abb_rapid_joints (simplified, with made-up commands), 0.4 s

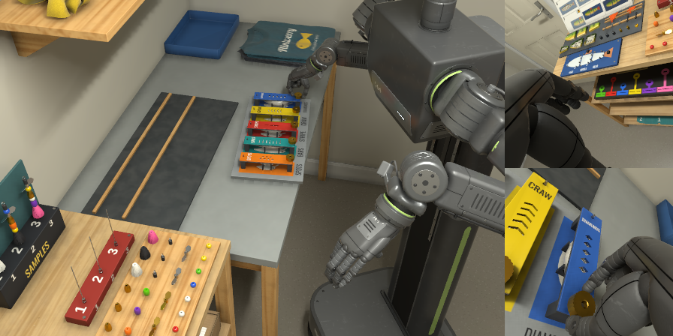R joints -48 10 52 113 43 -49 -2, 146 -539 886, -1 1 -100, 77 -63 -1, 16, tips 12 19 104, 13 57 105, 5 38 53, -8 35 47, -18 35 42. L joints 116 104 -101 136 -109 77 -137, 380 390 1193, 0 0 -100, -99 -17 0, 81, tips 13 10 103, 18 -89 104, 3 -90 105, -11 -90 102, -24 -88 86. Torso joints 861. Base. Camera 698 927 1963, -19 -72 -67, -96 27 -2
T_ROB_R: MoveAbsJ [-48.3,10.0,52.2,112.6,42.8,-48.9,-2.1], v10, fine, tool0;
T_ROB_R: g_MoveTo 15.9;
T_ROB_R: Set_thumb [12.2,19.0,104.3];
T_ROB_R: Set_index [12.6,57.1,104.8];
T_ROB_R: Set_middle [5.4,37.8,52.9];
T_ROB_R: Set_ring [-7.6,34.6,47.1];
T_ROB_R: Set_little [-18.1,34.8,42.4];
T_ROB_L: MoveAbsJ [116.0,104.0,-101.1,135.9,-109.0,76.9,-137.2], v10, fine, tool0;
T_ROB_L: g_MoveTo 80.6;
T_ROB_L: Set_thumb [12.7,10.4,103.3];
T_ROB_L: Set_index [17.7,-89.0,104.3];
T_ROB_L: Set_middle [3.3,-89.5,105.2];
T_ROB_L: Set_ring [-10.5,-90.1,102.1];
T_ROB_L: Set_little [-23.7,-87.9,85.7];
Set_torso [861.2];
Set_base [0.0,0.0,0.0];

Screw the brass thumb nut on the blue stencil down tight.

T_ROB_R: MoveAbsJ [-51.1,24.6,53.4,95.3,87.8,-61.9,-69.7], v200, fine, tool0;
T_ROB_R: g_MoveTo 22.3;
T_ROB_R: Set_thumb [12.2,14.6,104.3];
T_ROB_R: Set_index [12.6,62.4,104.8];
T_ROB_R: Set_middle [5.4,37.1,60.4];
T_ROB_R: Set_ring [-8.7,33.5,53.6];
T_ROB_R: Set_little [-18.2,33.1,49.2];
T_ROB_L: MoveAbsJ [116.1,103.9,-101.0,135.9,-109.0,77.0,-137.1], v10, fine, tool0;
